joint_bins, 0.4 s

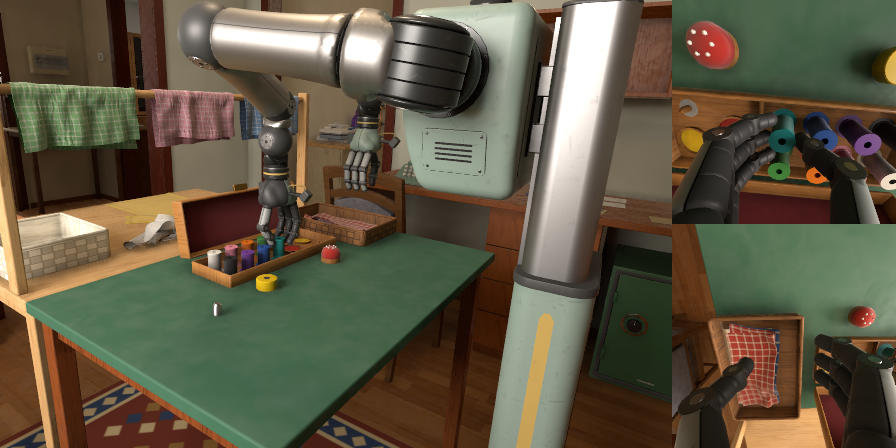R joints 125 56 -122 132 -76 13 73, 401 -269 170, -1 1 -100, 1 100 1, 69, tips 0 -44 145, 23 43 146, 0 43 147, -23 43 146. L joints 99 9 -113 96 -65 7 81, 490 -2 60, -1 -3 -100, 9 100 -4, 24, tips 0 20 145, 23 -17 145, 0 -22 147, -23 -16 146. Torso joints 714. Base. Camera -148 809 389, 49 -83 -27, -85 -52 4

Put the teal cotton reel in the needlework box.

128 128 128 128 128 128 128 141 128 128 128 128 128 128 128 128 128 128 128 128 127 128 128 128 128 127 128 18 128 130 129 128 128 128 128 127 129 128 128 128 128 128 128 128
